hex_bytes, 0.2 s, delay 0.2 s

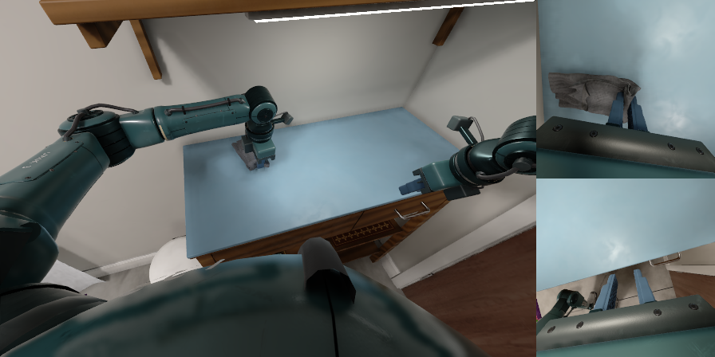R 330 369 284, -8 92 37, 98 0 22, 30. L -27 438 436, -5 99 16, 35 16 -92, 9. Base. Head 12 50. Camera 614, 0 76 65, 100 0 0

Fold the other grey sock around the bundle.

800800800800800800BA080A8507BF800800800F30800800800800800
